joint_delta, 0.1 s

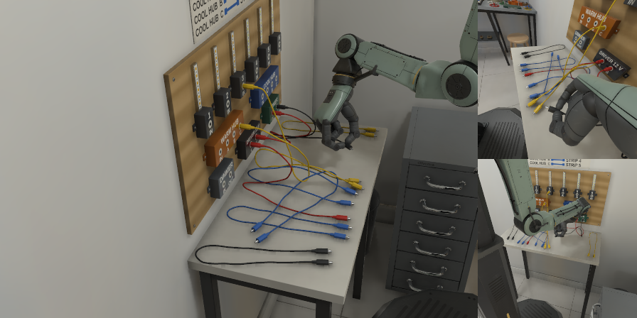R joints 10 1 93 31 -105 -65, 393 47 80, -41 -4 -91, 34 92 -19, 0, tips 23 44 128, 25 68 130, 8 54 76, -13 52 67. Torso joints 762. Base. Camera -223 1052 780, 61 -59 -53, -72 -69 -6

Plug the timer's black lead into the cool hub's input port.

R481475576468559686500t503518491i504482489m500500499r500499500 B500500500
